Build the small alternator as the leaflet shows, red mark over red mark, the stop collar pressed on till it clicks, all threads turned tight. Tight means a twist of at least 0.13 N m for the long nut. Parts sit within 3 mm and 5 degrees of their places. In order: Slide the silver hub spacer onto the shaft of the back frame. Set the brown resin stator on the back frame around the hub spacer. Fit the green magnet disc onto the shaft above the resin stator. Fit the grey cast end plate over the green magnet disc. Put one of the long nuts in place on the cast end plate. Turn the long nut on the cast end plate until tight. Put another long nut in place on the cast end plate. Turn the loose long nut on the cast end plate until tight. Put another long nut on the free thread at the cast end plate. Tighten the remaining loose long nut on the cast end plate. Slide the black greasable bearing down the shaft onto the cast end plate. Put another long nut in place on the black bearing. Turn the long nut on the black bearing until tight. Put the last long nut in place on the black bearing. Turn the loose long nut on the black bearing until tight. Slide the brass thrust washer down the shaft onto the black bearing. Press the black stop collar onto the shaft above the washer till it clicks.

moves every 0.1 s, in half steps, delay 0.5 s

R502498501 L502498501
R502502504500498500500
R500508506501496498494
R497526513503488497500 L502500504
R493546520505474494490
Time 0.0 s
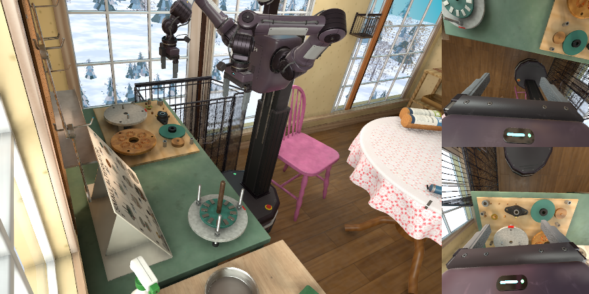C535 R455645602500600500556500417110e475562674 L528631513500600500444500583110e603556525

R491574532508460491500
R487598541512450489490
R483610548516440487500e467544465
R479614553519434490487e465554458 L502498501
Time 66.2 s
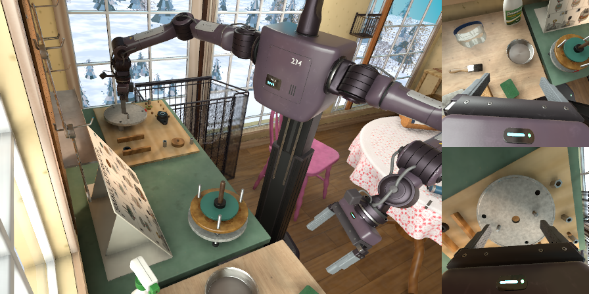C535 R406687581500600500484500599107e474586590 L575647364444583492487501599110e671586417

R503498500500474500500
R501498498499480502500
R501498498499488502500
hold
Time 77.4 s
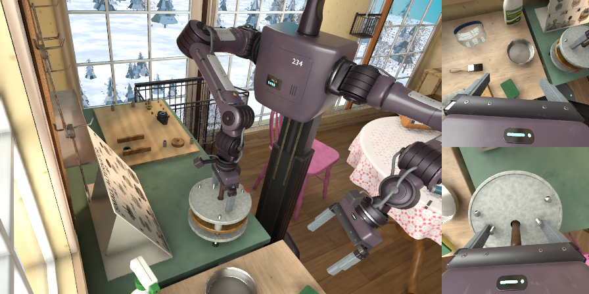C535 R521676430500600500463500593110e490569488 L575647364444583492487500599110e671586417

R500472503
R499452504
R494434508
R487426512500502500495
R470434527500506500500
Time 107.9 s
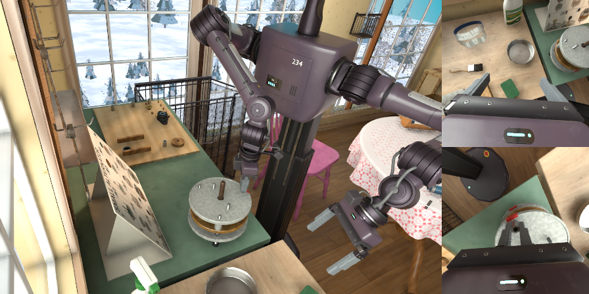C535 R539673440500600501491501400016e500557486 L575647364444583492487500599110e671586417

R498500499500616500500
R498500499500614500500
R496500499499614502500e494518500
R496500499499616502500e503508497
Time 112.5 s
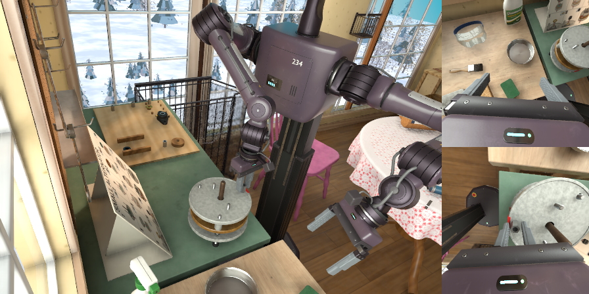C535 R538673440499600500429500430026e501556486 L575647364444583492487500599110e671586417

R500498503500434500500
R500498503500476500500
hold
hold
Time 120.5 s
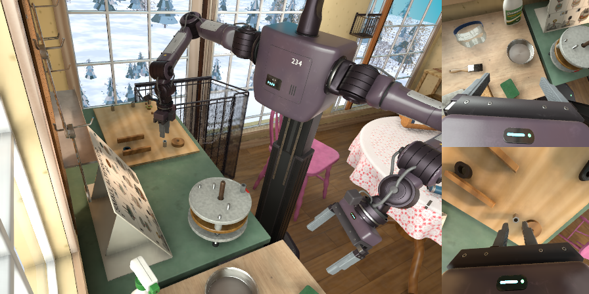C535 R460690536500600500534500594030e481587598 L575647364444583492487500599110e671586417

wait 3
R502500501500508500500
R502504501500520500500
R500508503498544499500
R500514503498570499500
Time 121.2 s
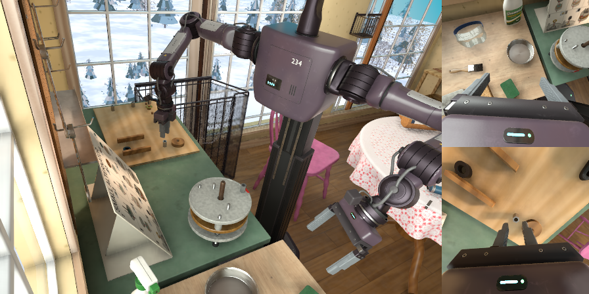C535 R460691536500600500534500594030e481587598 L575647364444583492487500599110e671586417

R502516501500588500500
R502518501502594501500
R502516501499584502500
R503514503499566502500
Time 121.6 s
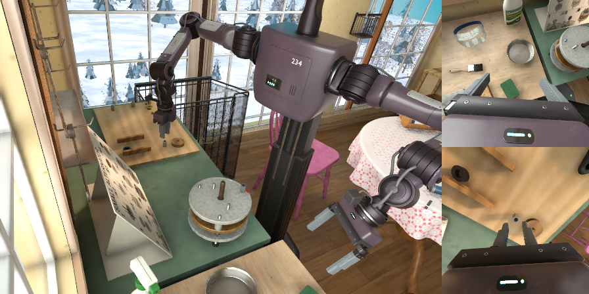C535 R460691536500600500544500590030e480587598 L575647364444583492487500599110e671586417

R502514504500540500500
R500516503500518500500
R502522501
R502526501
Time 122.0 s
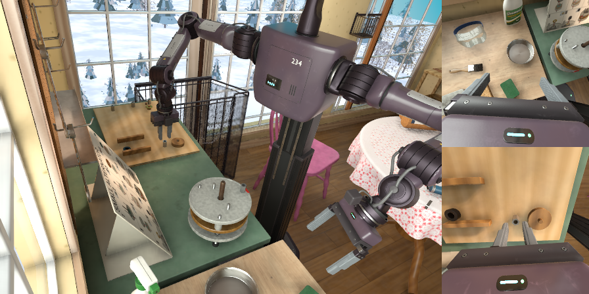C535 R460695536500600500590500544030e479587596 L575647364444583492487500599110e671586417

R502520501
R502510501
R502504501
hold
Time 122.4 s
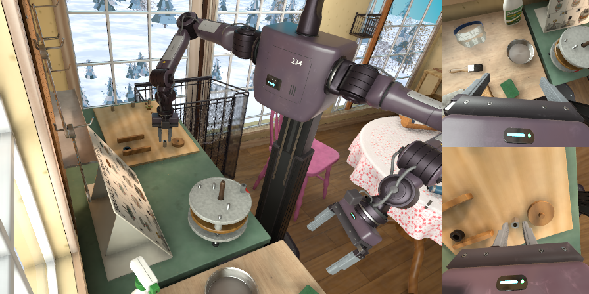C535 R460699536499600500598501519030e478587595 L575647364444583492487500599110e671586417

hold
hold
R502498501500500500470
hold
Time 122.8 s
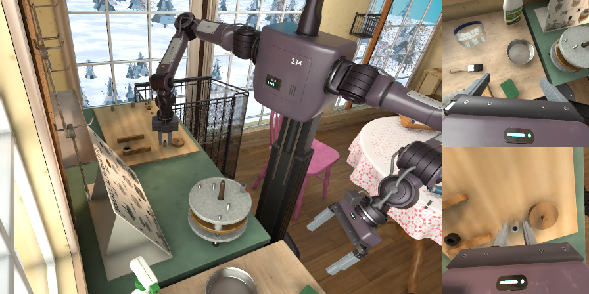C535 R460703536499600500598501519030e476587593 L575647364444583492487500599110e671586417

hold
hold
hold
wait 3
R502496501
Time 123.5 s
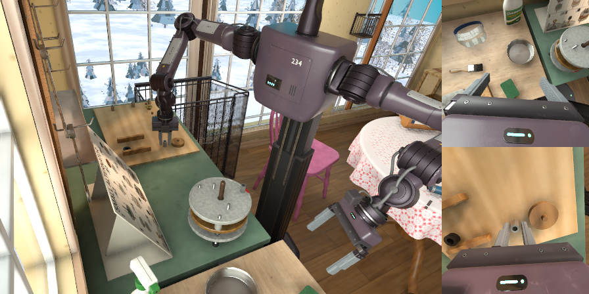C535 R460703536499600500598501520019e476587593 L575647364444583492487500599110e671586417

R500490500500498500500
R499478492500488500500
R501466480500476500500
R501452462500454500500
R501444443500432500500
R501444428500412500500
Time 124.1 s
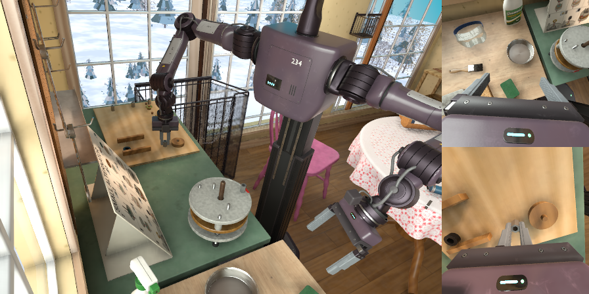C535 R460702536499600500598501520016e476587593 L575647364444583492487500599110e671586417

R503444419500398500500
R508446416501394498500
R513446417500392500500
R517446418500392500500
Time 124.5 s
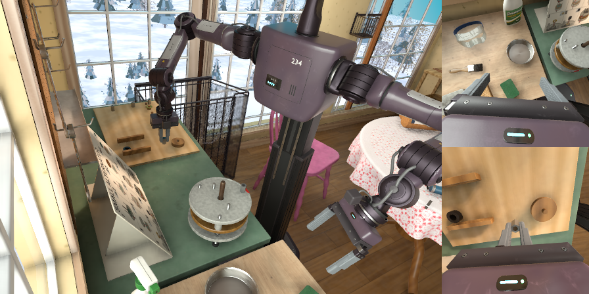C535 R460694529499600500589501545016e476587592 L575647364444583492487501599110e671586417

R520444420500392500500e472474422
R522446421500390500500e476470420
R522450421500392500500e482458419
R526458423498392499500e490446413
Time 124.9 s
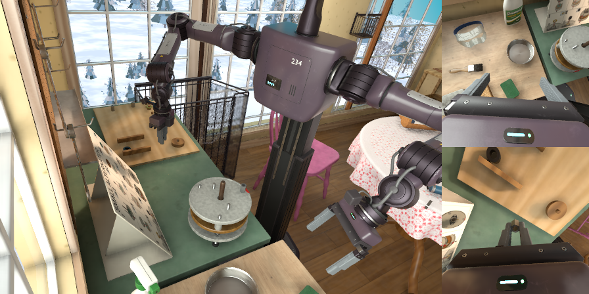C535 R461682511500600500533500595016e468585581 L575647364444583492487500599110e671586417

R529466425498392499500e497446414
R535480430500392500500e501462415
R541494433500390500500e505476413
R544502432500390500500e508482416
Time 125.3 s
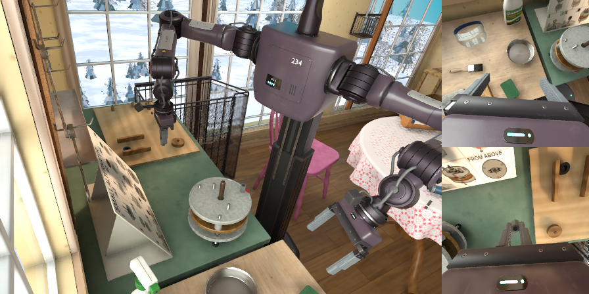C535 R465670493500600500452500588016e462580565 L575647364444583492487500599110e671586417

R547506432498392499500e514486415
R550508435498392499500
R550510437497390500500
R554508439497390500500
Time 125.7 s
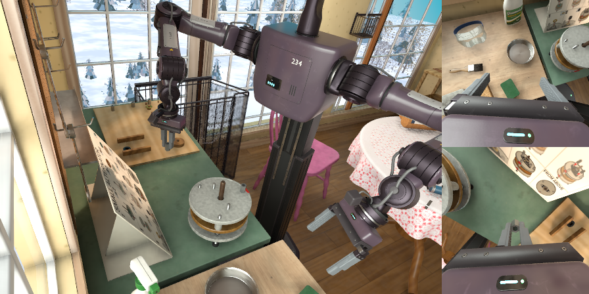C535 R472664476500600501403500523016e461570547 L575647364444583492487500599110e671586417

R559508440500392500500
R560508444500396500500
R558508450498404499500
R549506460498422499500
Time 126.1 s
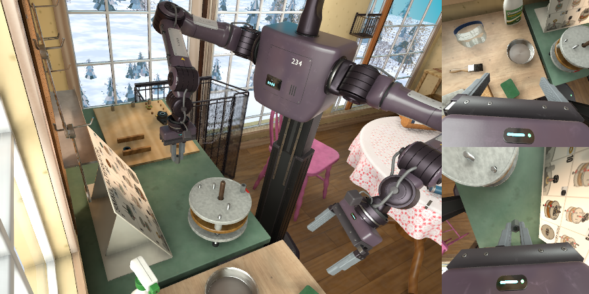C535 R483666461500600501417500444016e464566528 L575647364444583492487500599110e671586417

R536502473499440502500
R523500485500464500500
R509500495498482499500
R503500500
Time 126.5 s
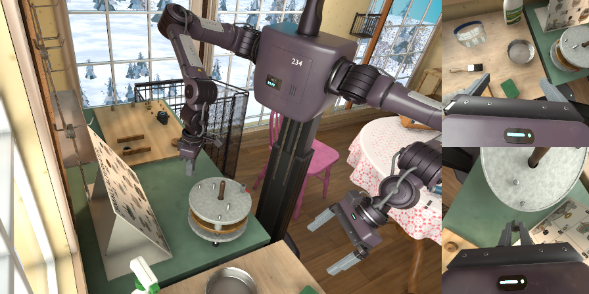C535 R495668447500600500484500401016e472564511 L575647363444583492487500599110e671586417

hold
R500498503500500500500
hold
hold
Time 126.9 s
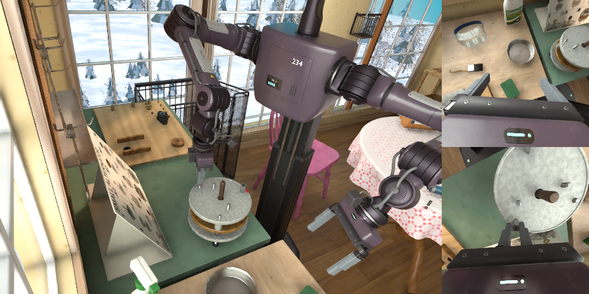C535 R503669441500600500522500403016e478563502 L575647364444583492487500599110e671586417

R497500503
hold
R497504503
R499508504
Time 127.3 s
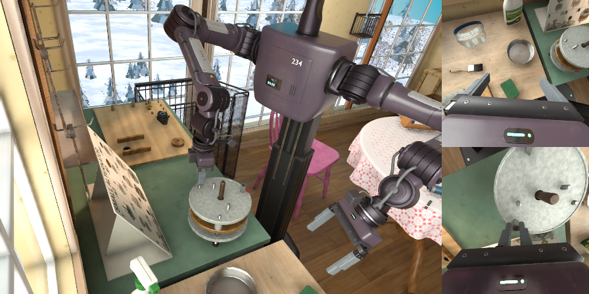C535 R503669441500600500524500403016e478563502 L575647364444583492487500599110e671586417

R500512506
R500510503
R500506503
R500498503
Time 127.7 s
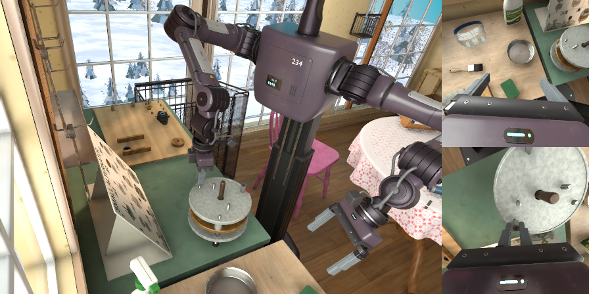C535 R502670441500600500524500403016e478563502 L575647364444583492487500599110e671586417

hold
hold
hold
hold
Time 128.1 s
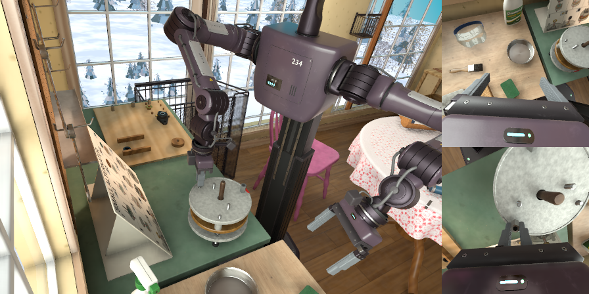C535 R502672441500600500524500403016e478564501 L575647364444583492487500599110e671586417

hold
R502498501499548502500
R500498503499596502500
R500498503497614500500
R502498501499616502500
R502498501500614500500
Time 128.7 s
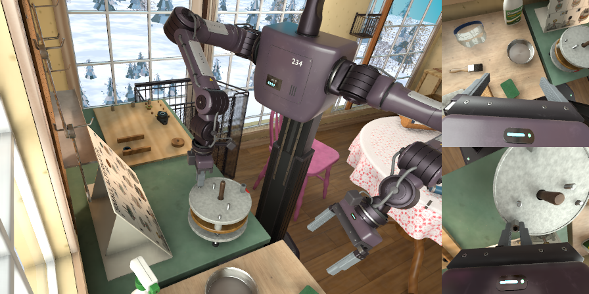C535 R502672441500600500524500403016e478564502 L575647364444583492487500599110e671586417

R502498501497614500500
R502498501499614502500e498516499
R502498501500614500500e503502497
R500498500497614500500e503500497
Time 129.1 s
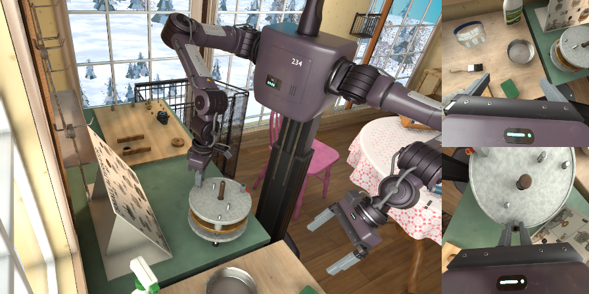C535 R502672442500600500457500410016e476569503 L575647364444583492487500599110e671586417

R500498500499616502500e501506496
R500498500500616500500e505496494
R500498500499614502500
R500498500499614502500e504500495
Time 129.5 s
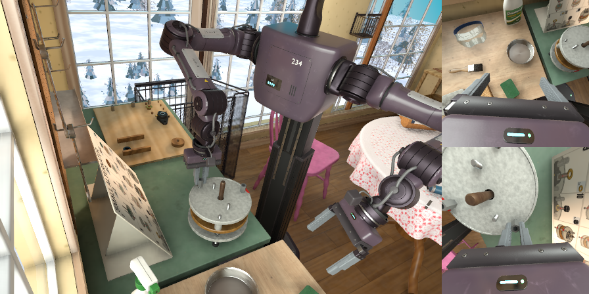C535 R503672442500600501403500474016e474574504 L575647364444583492487500599110e671586417

R500498500499614502500e502502494
R498498499499614502500e504498495
R498498499500616500500e505498494
R498498499499614502500e504496495
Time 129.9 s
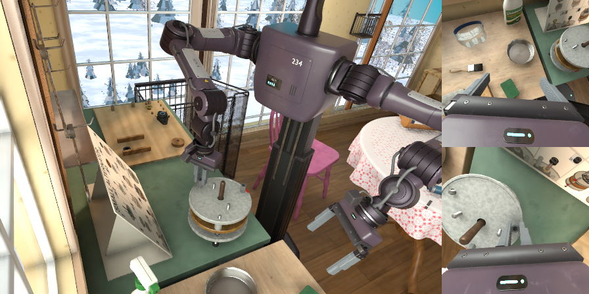C535 R503672442500600501418500558016e474574504 L575647364444583492487500599110e671586417

R497498500499614502500e500506497
R497498500500616500500e504500495
R497498500500614500500
R497498500499614502500e504498495
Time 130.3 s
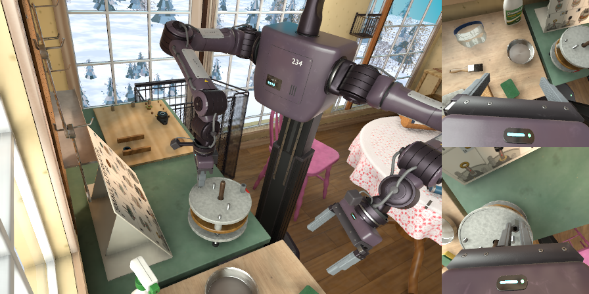C535 R503672441501600500492500600016e474575504 L575647364444583492487500599110e671586417

R499498502500616500500
R499498502500614500500e504496495
R499498502500606500510
R499498502500566500500
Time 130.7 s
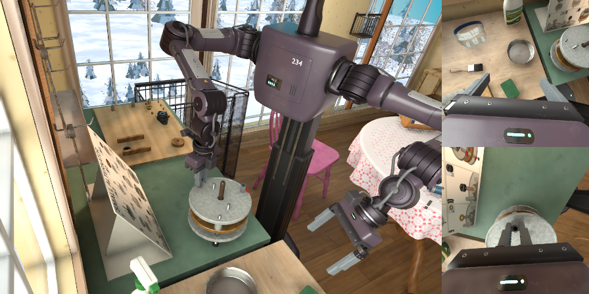C535 R503672441501600500571500570016e474575504 L575647364444583492487500599110e671586417

R499498502500524500500
hold
hold
hold
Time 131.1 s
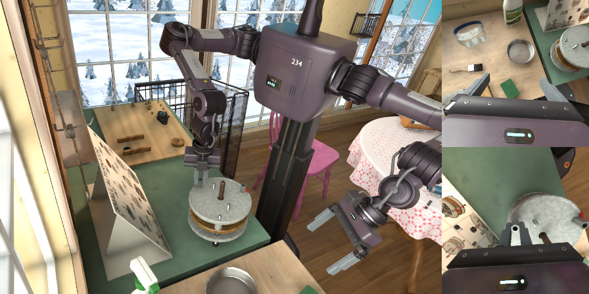C535 R503672441500600500600500492016e474575504 L575647364444583492487500599110e671586417

hold
hold
hold
hold
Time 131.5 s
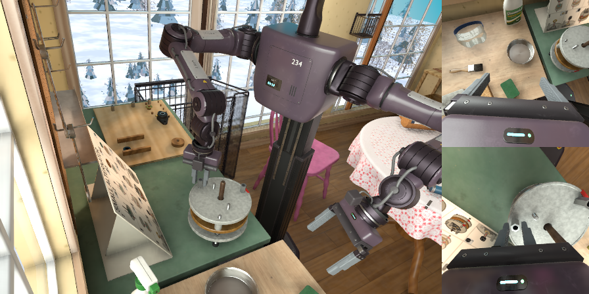C535 R502672441500600500596500472026e473577504 L575647364444583492487500599110e671586417

R500500506
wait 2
R499498504
hold
R500498503500492500500
R500498503500452500500e508484491
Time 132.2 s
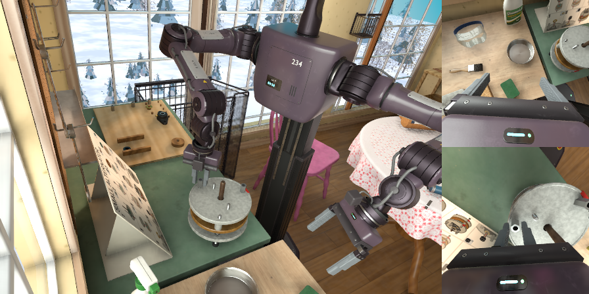C535 R503672441500600500596500472026e473577504 L575647364444583492487500599110e671586417

R500498503500408500500
R500498503500388500500e513468490
R500500506500386500500
R499498504500386500500
R499498504500386500500e515470489
R499500504498386499500
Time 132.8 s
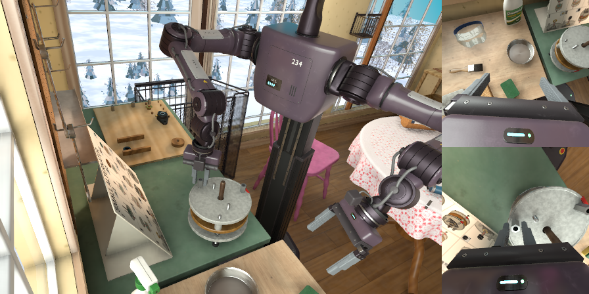C535 R502672441500600500599500488026e474575504 L575647364444583492487500599110e671586417

R502500504498386499500e519468490
R502498504499384502500
R500496503499386502500
R500498503500386500500e512486492
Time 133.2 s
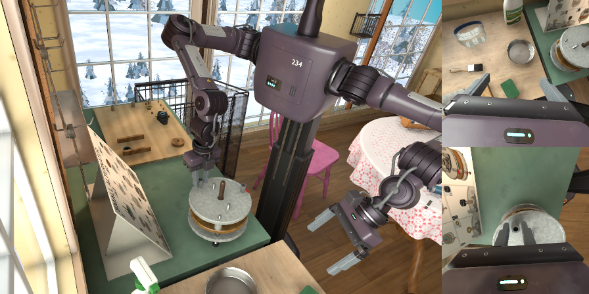C535 R502672441500600500574500567026e476569503 L575647364444583492487500599110e671586417

R499498502500386500500e504500495
R499500504500386500500e504500495
R499500504500386500500e503500497
R500498503500386500500e500506497
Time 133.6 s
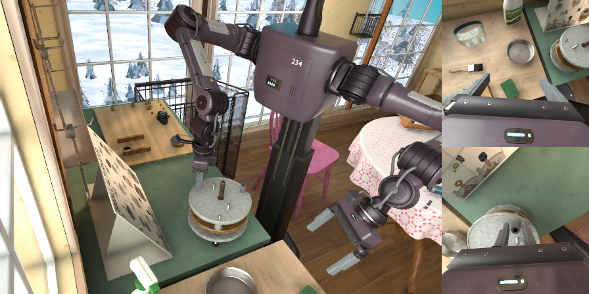C535 R502672441500600500496500600026e480561501 L575647364444583492487500599110e671586417

R500498503500384500500e501504496
R500498503500384500500e505500494
R500498503500386500500e501504496
R500500503500386500500e500506497
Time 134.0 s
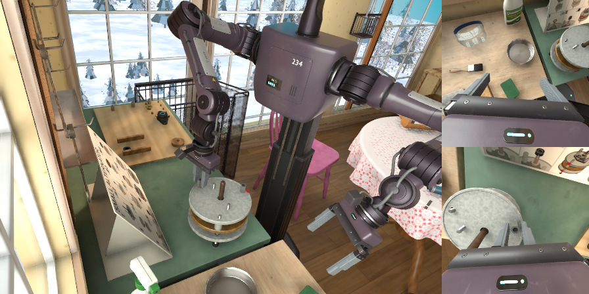C535 R502672441500600500421500562026e481559500 L575647364444583492487500599110e671586417

R499500504500386500500e504500495
R499498504500386500500e504500495
R500498503500386500500e504500495
R500500503500384500500e504502495
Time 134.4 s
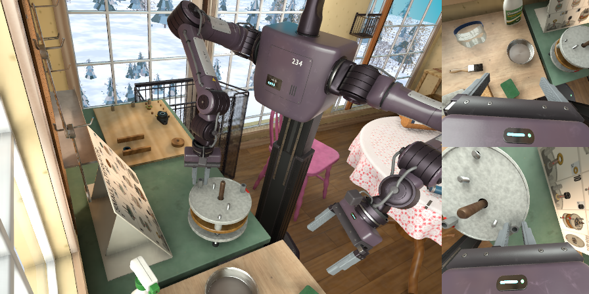C535 R502672441500600500402500479026e482559500 L575647364444583492487500599110e671586417

R500498503501392498474
R500498503501434498500
R500498503500478500500
hold
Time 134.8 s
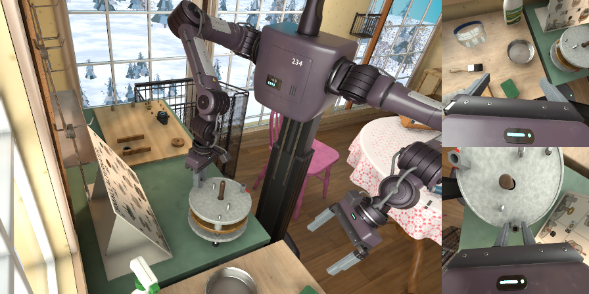C535 R502672442499600500453500412026e481559500 L575647364444583492487500599110e671586417

hold
hold
hold
hold
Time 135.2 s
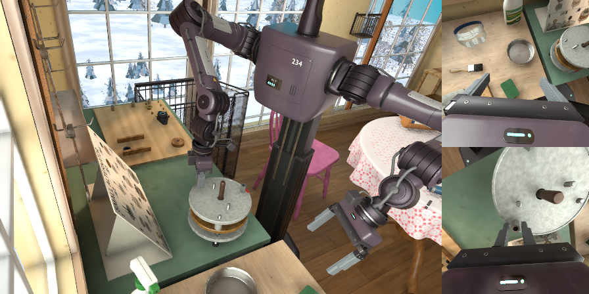C535 R502672441500600500523500403026e483557499 L575647364444583492487500599110e671586417

R499500504500548500500
R499500504500596500500
R499500504500614500500
R499500504500614500500
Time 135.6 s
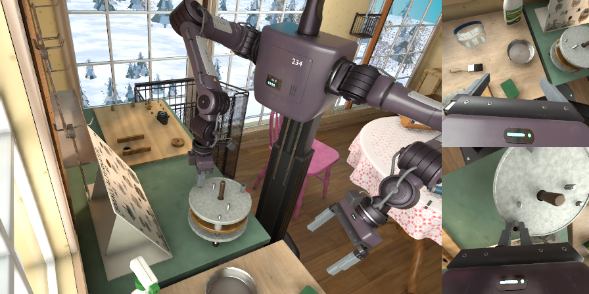C535 R503672441500600500524500403016e483557499 L575647364444583492487500599110e671586417

R500500503500614500500
R500500503500616500500
R499500502500616500500
R499500502500614500500
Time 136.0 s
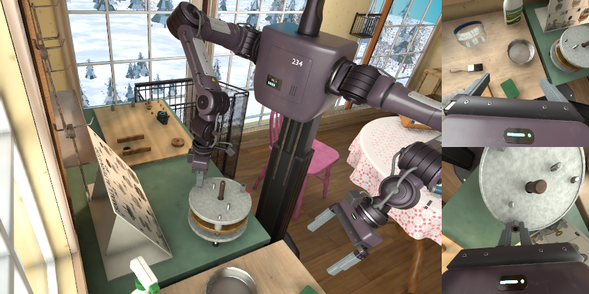C535 R503672441500600500478500402016e481560500 L575647364444583492487500599110e671586417

R499500502500614500500e494526500
R497500503500614500500
R497500503500614500500e497516500
R497500503500616500500e501510496
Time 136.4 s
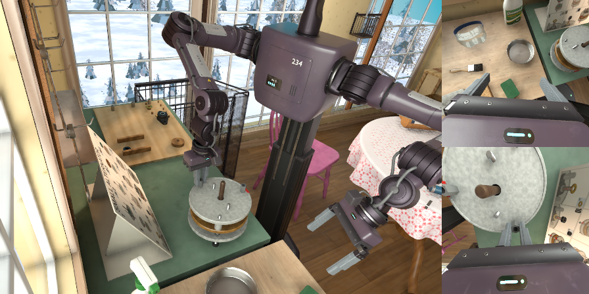C535 R503672442500600500411501454016e476568502 L575647364444583492487500599110e671586417

R497500503500616500500e504502495
R497500503500614500500e504500495
R497500503500614500500e503502497
R497500503500614500500e502506494
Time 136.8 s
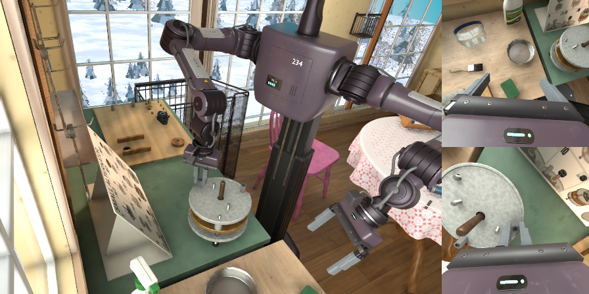C535 R503672442501600500408501538016e474574504 L575647364444583492487500599110e671586417

R497500503500614500500e502506494
R497500503500614500500e504502495
R497500503500614500500e505498494
R497500503500614500500e504498495
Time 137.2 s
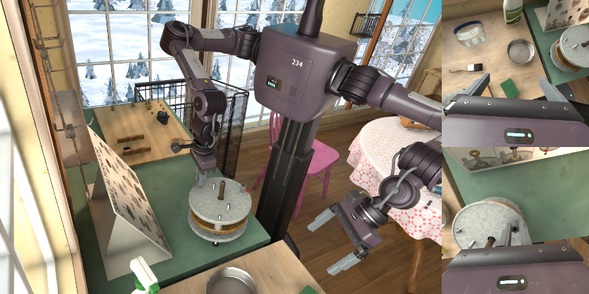C535 R503672442500600500470500596016e474575504 L575647364444583492487500599110e671586417

R497500503500616500500e504496495
R499500504500616500500e501506496
R499500504500614500500e501504496
R499500504500606500510e505498494
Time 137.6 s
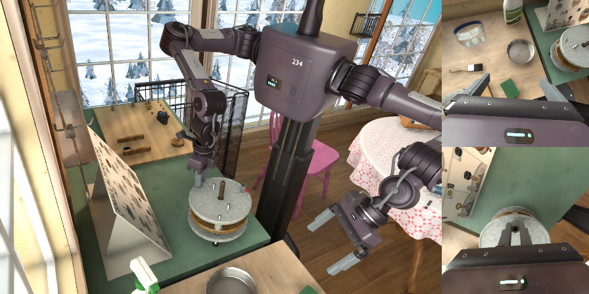C535 R503672441500600500554500584016e473575504 L575647364444583492487500599110e671586417

R499500504500566500500
R499498504500524500500
hold
hold
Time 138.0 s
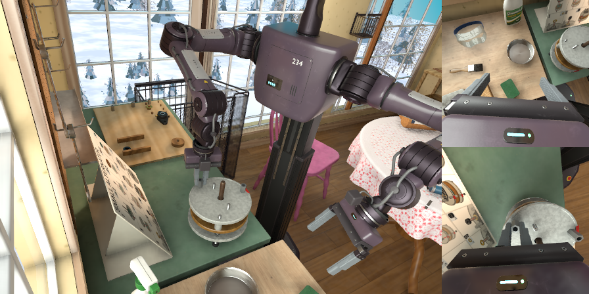C535 R503672441500600500599500512016e474576504 L575647363444583492487500599110e671586417

hold
hold
hold
hold
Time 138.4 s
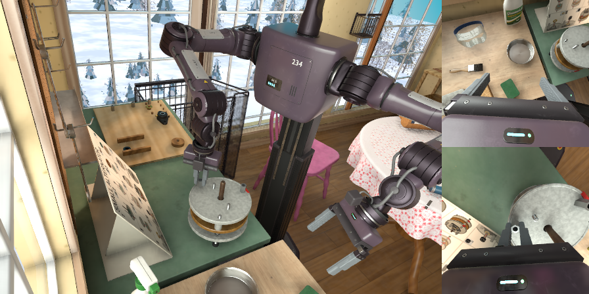C535 R503672441500600500596500472019e474576504 L575647364444583492487500599110e671586417

R500500503500452500500
R500500503500402500500
R500500503498386499500e511474491
R500498503498386499500
R499498504500386500500e516470487
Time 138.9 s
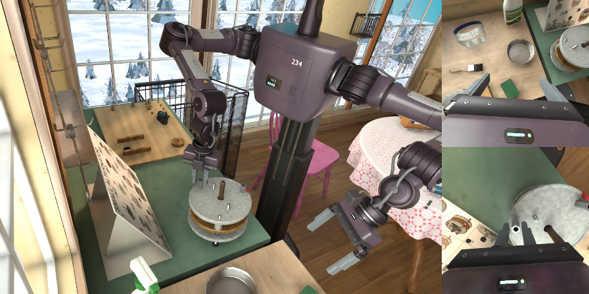C535 R502672441500600500596500472026e474576504 L575647364444583492487500599110e671586417

R500500506500386500500
R500498503500384500500e520472485
R500498503500384500500
R500498503500386500500e524466487
